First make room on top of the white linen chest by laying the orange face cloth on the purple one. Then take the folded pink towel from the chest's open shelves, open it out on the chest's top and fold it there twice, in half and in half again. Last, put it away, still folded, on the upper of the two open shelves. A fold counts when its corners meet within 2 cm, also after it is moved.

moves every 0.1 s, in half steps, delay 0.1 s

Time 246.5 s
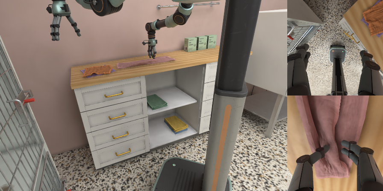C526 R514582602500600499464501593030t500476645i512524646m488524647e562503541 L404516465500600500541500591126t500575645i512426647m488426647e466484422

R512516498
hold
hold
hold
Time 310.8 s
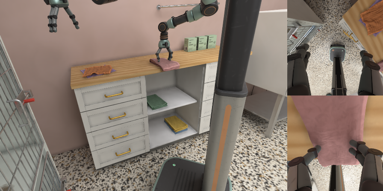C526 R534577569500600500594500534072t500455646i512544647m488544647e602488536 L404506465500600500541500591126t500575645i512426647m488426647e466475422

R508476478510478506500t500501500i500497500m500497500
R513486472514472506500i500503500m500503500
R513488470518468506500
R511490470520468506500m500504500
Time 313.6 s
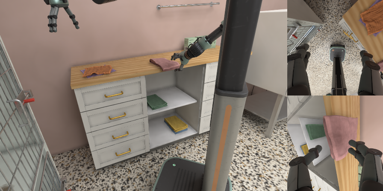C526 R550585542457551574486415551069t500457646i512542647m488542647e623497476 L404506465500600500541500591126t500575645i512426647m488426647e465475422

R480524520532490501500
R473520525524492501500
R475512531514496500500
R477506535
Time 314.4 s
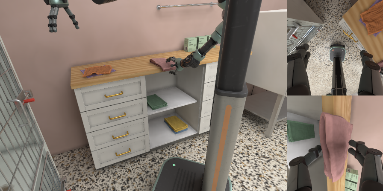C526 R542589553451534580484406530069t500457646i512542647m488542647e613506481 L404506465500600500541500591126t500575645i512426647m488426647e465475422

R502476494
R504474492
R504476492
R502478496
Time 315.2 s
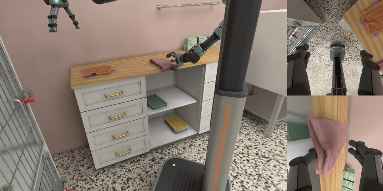C526 R543582552452534580484406530069t500456646i512542647m488542647e618502481 L404506465500600500541500591126t500575645i512426647m488426647e465475422

hold
R500496500t500501500i500498500m500498500
R500492500t500505500i500495500m500495500
R500492498
R500492498t500505500i500495500m500495500
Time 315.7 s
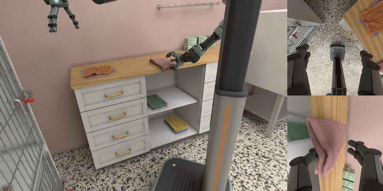C526 R542581552451534580484406530062t500460646i512539647m488539647e618502481 L404506465500600500541500591126t500575645i512426647m488426647e465475422

R500494500t500505500i500495500m500495500
Rt500505500i500495500m500495500
R500498502t500505500i500495500m500495500
Rt500505500i500495500m500495500
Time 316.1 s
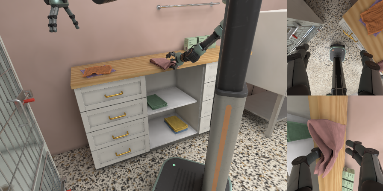C526 R542581553452534580484406530051t500465646i512534647m488533647e619501482 L404506465500600500541500591126t500575645i512426647m488426647e465475422

R498498502t500506500i500495500m500495500
R498500502t500506500i500495500m500495500
R500502502t500506500i500495500m500495500
R500504502t500506500i500495500m500495500
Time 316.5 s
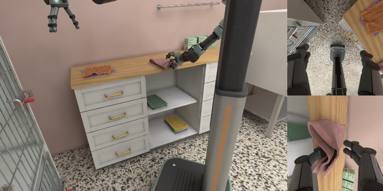C526 R542581554452534580484406530037t500473646i512527647m488527647e618502482 L404506465500600500541500591126t500575645i512426647m488426647e465475422

R498504502t500506500i500495500m500495500
R498502500t500506500i500495500m500495500
R500502498t500506500i500495500m500495500
R502504496t500506500i500495500m500495500
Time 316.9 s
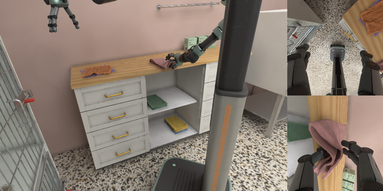C526 R541582554451534580484406530025t500479646i512522647m488522647e617503483 L404506465500600500541500591126t500575645i512426647m488426647e465475422

R504504496t500506500i500495500m500495500
R504504496t500506500i500495500m500495500
R502504496t500506500i500495500m500495500
R500504496t500506499i500495500m500495500
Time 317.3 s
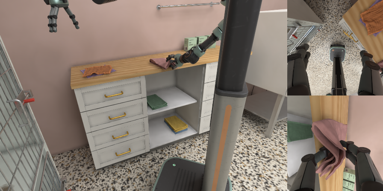C526 R542584554451534580484406530012t500486646i512516647m488516647e616503482 L404506465500600500541500591126t500575645i512426647m488426647e465475422

R500502496t500507499i500494500m500495500
R502500496i500494500m500494500
R502500498t500504499i500493499m500494499
R502498498t500502499i500492499m500493499
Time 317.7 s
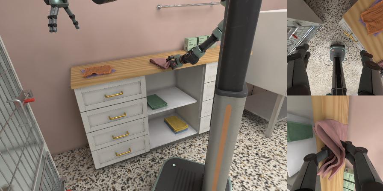C526 R542584553452534580484406530008t500488647i512512648m488513648e616503482 L404506465500600500541500591126t500575645i512426647m488426647e465475422

R500490500t500502499i500492499m500493499
R500480500498500498500i500492499m500493499
R500468502496500498500i500491499m500492499
R500460504494498498500i500496498m500492498
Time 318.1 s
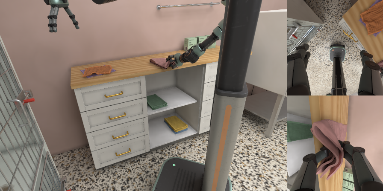C526 R542581554452536580483407532007t500485647i512509649m488510648e619501483 L404506465500600500541500591126t500575645i512426647m488426647e465475422

R500464502496498498500m500491498
R500476500498500498500t500510496i500491497m500493497
R500488500t500522490i500482493m500485493
R500494498t500531482i500474487m500477487
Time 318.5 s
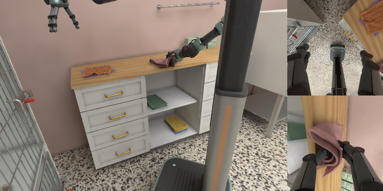C526 R541576555452539579481408534005t500485647i512507648m488507648e622498485 L404506465500600500541500591126t500575645i512426647m488426647e465475422

R502496498500500500500t500534479i500473485m500474485
Rt500533480m500475486
hold
hold
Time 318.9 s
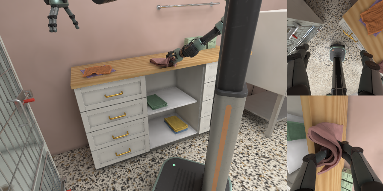C526 R541575555452539579481408534003t500487646i512506647m488506647e623498486 L404506465500600500541500591126t500575645i512426647m488426647e465475422

hold
hold
hold
R498486498496502498500
R494472500494502496500
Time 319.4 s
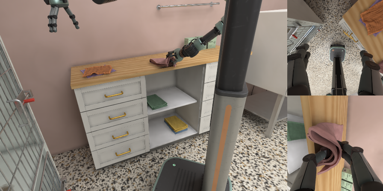C526 R541575555452539579481408534003t500487646i512506647m488506647e623497486 L404506465500600500541500591126t500575645i512426647m488426647e465475422

R492454500490504496500
R490440500486506494500
R486434496486504492500
R484432492488502494500
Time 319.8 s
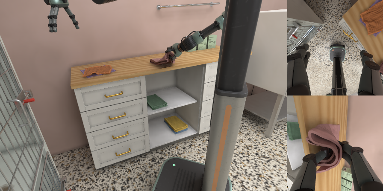C526 R539565555457547577479412542002t500486646i512506647m488506647e628491494 L404506465500600500541500591126t500575645i512426647m488426647e465475422

R484432488490502496500
R484432482492502496500
R487436474494500498500
R489440468496500498500
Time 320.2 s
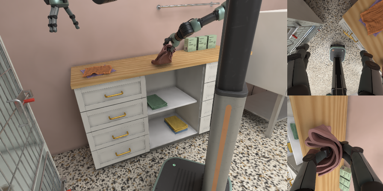C526 R535550551459555573476416549002t500486646i512506647m488506647e631483503 L404506465500600500541500591126t500575645i512426647m488426647e465475422

R491444460496500498500m500476487
R493454450494500498500
R499474442492500498500i500475486
R507494434490500498500
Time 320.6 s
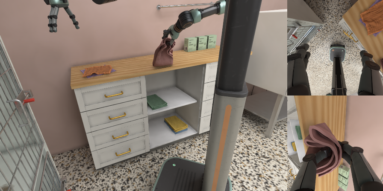C526 R534541543460558571474419552002t500486646i512506647m488506647e633483495 L404506465500600500541500591126t500575645i512426647m488426647e465475422

R514506432488500496500
R513512438490500496500
R511512454492498498500
R509510470
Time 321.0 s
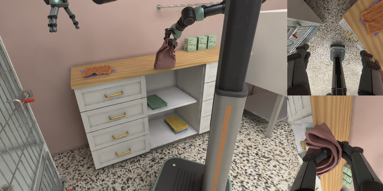C526 R536543530462565566472424558002t500486646i512505647m488506647e633484470 L404506465500600500541500591126t500575645i512426647m488426647e465475422

R504506486496500500500
hold
hold
hold
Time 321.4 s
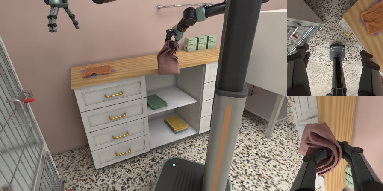C526 R537544527462566565472425560002t500486646i512505647m488506647e632484466 L404506465500600500541500591126t500575645i512426647m488426647e465475422

hold
hold
R502498496
R504500496
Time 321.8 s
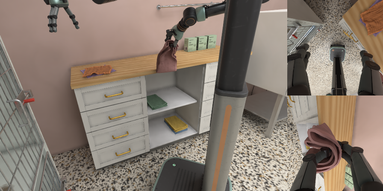C526 R537544527462566565472425560002t500486646i512505647m488506647e632484466 L404506465500600500541500591126t500575645i512426647m488426647e465475422

hold
hold
hold
hold
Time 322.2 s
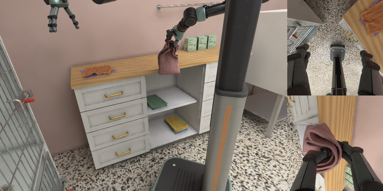C526 R537544527462566565472425560002t500486646i512505647m488506647e633484466 L404506465500600500541500591126t500575645i512426647m488426647e465475422

hold
hold
hold
R500504498e500508500 L502504498e500506500
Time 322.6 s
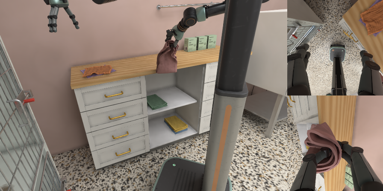C526 R537544527462566565472425560002t500486646i512505647m488506647e633484466 L404506465500600500541500591126t500575645i512426647m488426647e465475422

R502512498e500516500 L502512498e500514500
R502522498e500524500 L502522498e500522500
R502528498e500530500 L502528498e498530500
R500536498e500538500 L502536498e498538500
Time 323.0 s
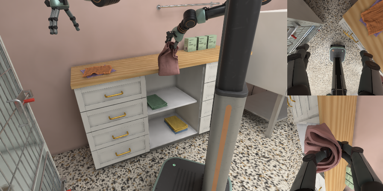C526 R537548527462566565472425560002t500486646i512505647m488506647e632488466 L404510465500600500541500591126t500575645i512426647m488426647e466479422

R500542498e498544500 L502542498e500542500
R502548498e498544498 L500548498e500544498
R502546496e498542498 L500546496e500544498
R502542496e500542500 L502542496e500544498
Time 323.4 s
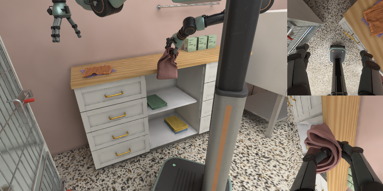C526 R537558527462566565472425560002t500486646i512505647m488506647e632498465 L404520465500600500541500591126t500575645i512426647m488426647e466489422

R502538498e500542502 L502538498e500542500
R502540498e500542502 L502540498e500542500
R502540498e500542502 L502540498e500542500
R500540498e500544502 L502540498e500542500
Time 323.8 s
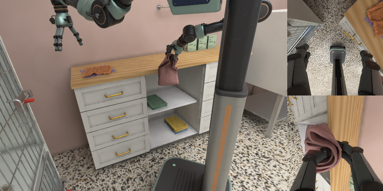C526 R537569527462566565472425560002t500486646i512505647m488506647e632507465 L404531465500600500541500591126t500575645i512426647m488426647e466498422

R500542498e500544502 L502542498e500542500
R502540498e500544502 L502540496e500542500
R502536498e502540502 L502536496e498540500
R502538498e500540500 L502538498e500540500
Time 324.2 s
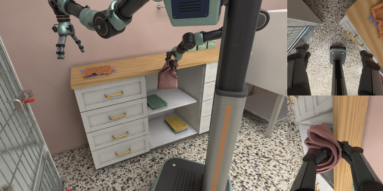C526 R537577527462566565472425560002t500486646i512505647m488506647e632516465 L404539465500600500541500591126t500575645i512426647m488426647e466507422

R502540498e500542500 L502540498e500540500
R500538498e500542500 L502540498e498540500
R500536498e500540502 L500534498e498538500
R502540498e500542500 L500540498e498540500
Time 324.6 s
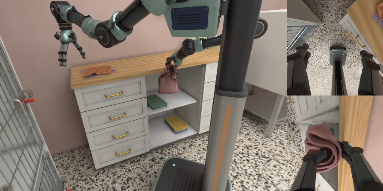C526 R537585527462566565472425560002t500486646i512505647m488506647e632525465 L404548465500600500541500591126t500575645i512426647m488426647e466516422

R502538498e500542502 L502538498e500540500
R502540498e500542500 L502542498e500542500
R502538498e500542502 L502538498e500540500
R502540498e500542502 L502538496e500540500
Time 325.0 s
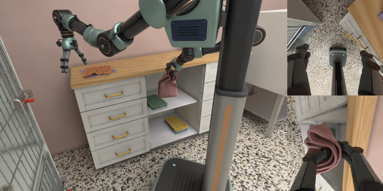C526 R537595527462566565472425560002t500486646i512505647m488506647e632534465 L404557465500600500541500591126t500575645i512426647m488426647e466525422

R500536498e500540502 L500536498e498540500
R500540498e500542500 L502540498e500542500
R500538498e500540500 L502538498e500540500
R502538498e500540502 L502538498e500540500
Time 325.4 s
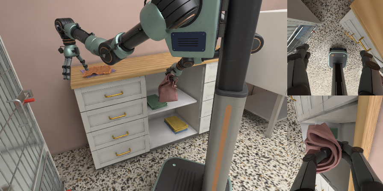C526 R537605527462566565472425560002t500486646i512505647m488506647e632543465 L404567465500600500541500591126t500575645i512426647m488426647e466534422

R502538498e500540502 L500538498e498540500
R502538498e500540502 L500536498e498540500
R502540498e500544500 L502540498e500542500
R500540498e500544502 L502540498e500542500
